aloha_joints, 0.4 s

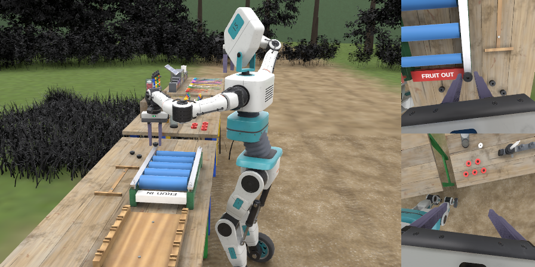R joints 9 130 19 96 -45 108 -162, 309 -403 427, 0 0 -100, 0 -100 0, 128. L joints 80 67 -76 107 88 -95 153, 431 347 120, 0 0 -100, 91 41 0, 37. Torso joints 367. Base. Camera -497 1870 721, 39 -87 -29, -91 -41 1
[1.395, 1.173, -1.334, 1.863, 1.529, -1.662, 2.672, 0.29, 0.152, 2.271, 0.326, 1.676, -0.780, 1.893, -2.836, 1.00, 0.367, 0.000, 0.000, 0.000]

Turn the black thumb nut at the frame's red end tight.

[1.393, 1.173, -1.331, 1.863, 1.528, -1.663, 2.705, 0.00, 0.152, 2.271, 0.326, 1.677, -0.780, 1.892, -2.835, 1.00, 0.367, 0.000, 0.000, 0.000]
